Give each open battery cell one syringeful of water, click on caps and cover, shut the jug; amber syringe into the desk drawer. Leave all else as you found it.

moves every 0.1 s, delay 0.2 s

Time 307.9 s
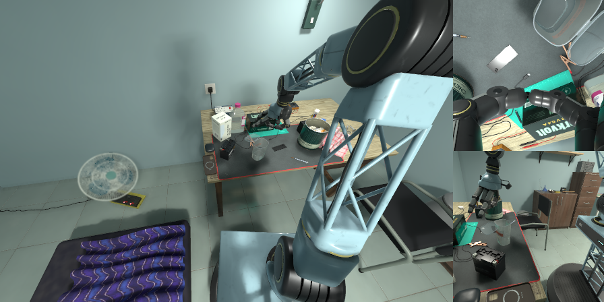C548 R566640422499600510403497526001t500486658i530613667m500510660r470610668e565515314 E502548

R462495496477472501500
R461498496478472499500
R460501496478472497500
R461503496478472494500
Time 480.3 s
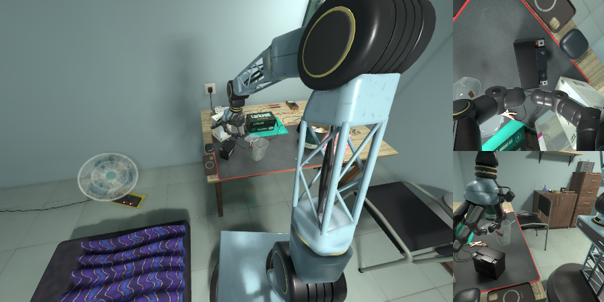C548 R510643411493600507430490570006t500484658i530619662m500513660r470623658e546514312 E502548

R521498508498536499500i500505496
R518501511498536499500
R517503512498536499500
R516504514498535499500i500502498
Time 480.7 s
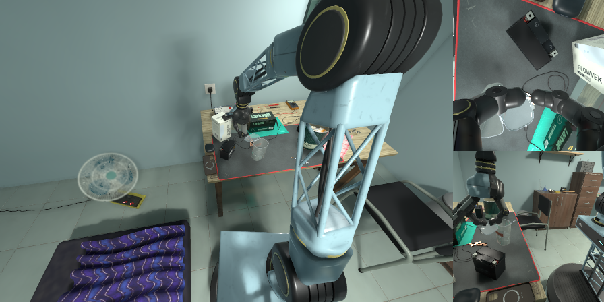C548 R519642414497600506473493596006t500484658i530623658m500513660r470625657e544514312 E502548

R514504516498535500500
R513506518498535500500
R511507519498536500500
R508508521499535500500
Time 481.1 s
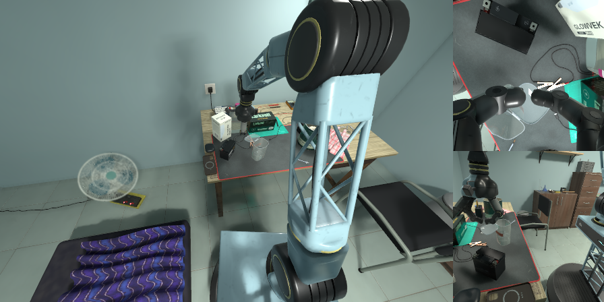C548 R525643420500600503523497597006t500484658i530623659m500513660r470625657e540517318 E502548

R508509522499535501500
R506509521499531501500
R504510519499527501500
R501509516500519501500
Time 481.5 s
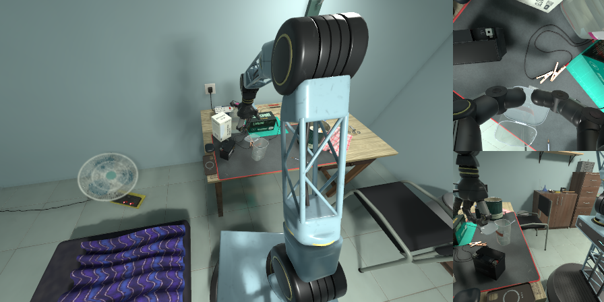C548 R528647428500600500566500575006t500484658i530623659m500513660r470625657e537523326 E502548

R500509512500512500500
R501506508500506500500
hold
hold
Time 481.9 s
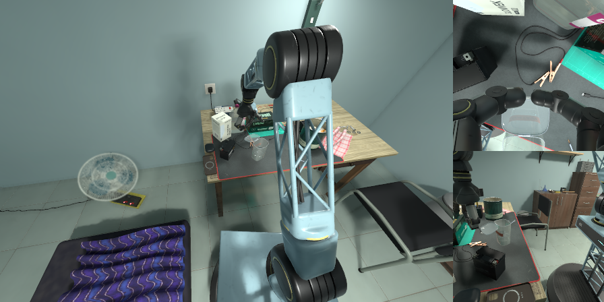C548 R528651433500600499580501560006t500484658i530623659m500513660r470625657e534527331 E502548

R500500499
hold
hold
R502510499
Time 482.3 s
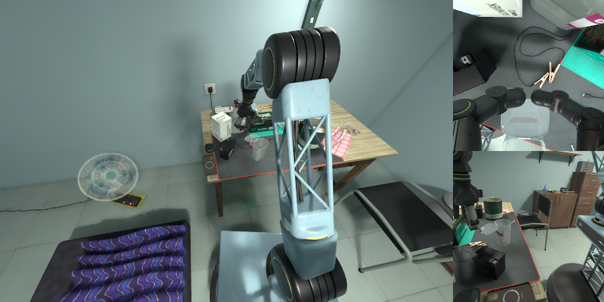C548 R528651434499600500580501560006t500484658i530623659m500513660r470625657e535527332 E502548

R503522497
R504531496
R504532495501500499500
R506528492
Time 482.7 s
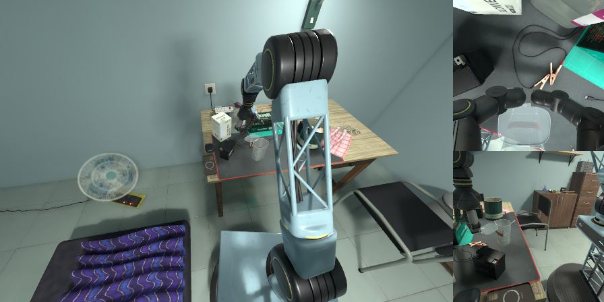C548 R529658433499600500580501560006t500484658i530623659m500513660r470625657e534529334 E502548

R509523488
R513512482
R515502480
R510487485
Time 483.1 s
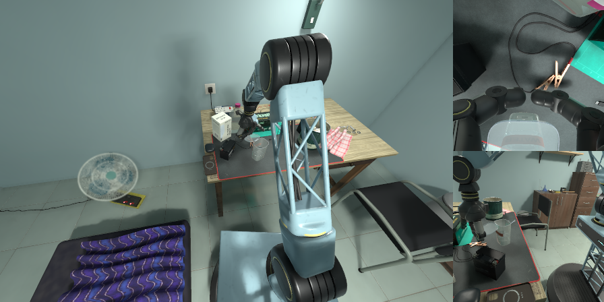C548 R533668428500600500580499560006t500484658i530623659m500513660r470625657e535529334 E502548

R505476494
R500469500
R500467501t500500499
R502468498
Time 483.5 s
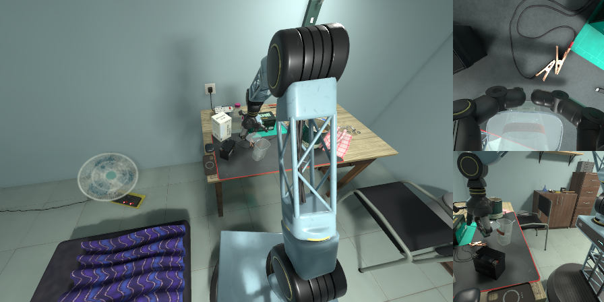C548 R535660424500600501580499560006t500484658i530623659m500513660r470625657e537524328 E502548

R505469493
R509472488
R512475484
R515481480
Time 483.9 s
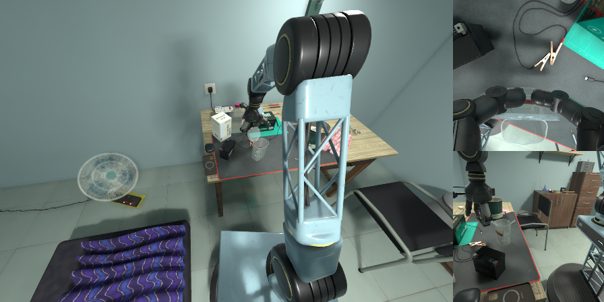C548 R537647422500600501580499560006t500484657i530623659m500513660r470625657e539519321 E502548

R517485478
R518492476
R519497475
R519504474
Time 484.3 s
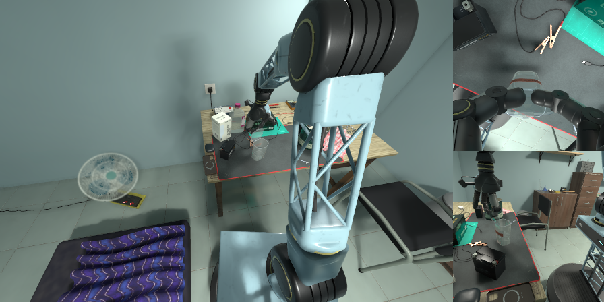C548 R544641414500600501580499560006t500484657i530623659m500513660r470625657e542514312 E502548

R518510476
R516516479
R513519482
R509518488
